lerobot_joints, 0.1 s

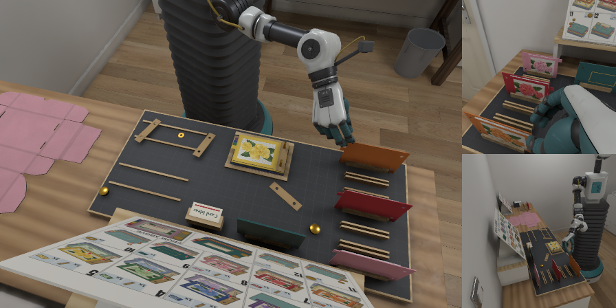R joints 35 -2 64 -30 -55 85, 683 -263 136, 53 22 -82, 43 -90 3, 18, tips 15 31 125, 24 63 125, 6 64 125, -10 40 66, -22 39 60. Torso joints 428. Base. Camera 751 -765 725, -37 39 -85, 76 65 -3
{"j1.pos": 34.5, "j2.pos": -2.4, "j3.pos": 63.7, "j4.pos": -29.8, "j5.pos": -54.9, "j6.pos": 84.5, "grip.pos": 19, "thumb_x.pos": 15.4, "thumb_y.pos": 30.6, "thumb_z.pos": 124.8, "index_x.pos": 23.6, "index_y.pos": 63.4, "index_z.pos": 125.4, "middle_x.pos": 6.2, "middle_y.pos": 63.6, "middle_z.pos": 125.4, "ring_x.pos": -10.2, "ring_y.pos": 40.3, "ring_z.pos": 66.2, "little_x.pos": -21.8, "little_y.pos": 38.7, "little_z.pos": 59.8, "t1.pos": 428.2, "forward.pos": 0.0, "left.pos": 0.0, "turn_left.pos": 0.0}

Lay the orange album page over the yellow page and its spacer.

{"j1.pos": 35.7, "j2.pos": -2.7, "j3.pos": 58.6, "j4.pos": -32.0, "j5.pos": -51.2, "j6.pos": 87.5, "grip.pos": 19, "thumb_x.pos": 15.3, "thumb_y.pos": 30.8, "thumb_z.pos": 124.8, "index_x.pos": 23.5, "index_y.pos": 62.8, "index_z.pos": 125.4, "middle_x.pos": 6.1, "middle_y.pos": 63.8, "middle_z.pos": 125.5, "ring_x.pos": -10.2, "ring_y.pos": 40.5, "ring_z.pos": 66.2, "little_x.pos": -21.5, "little_y.pos": 38.7, "little_z.pos": 59.8, "t1.pos": 428.2, "forward.pos": 0.0, "left.pos": 0.0, "turn_left.pos": 0.0}
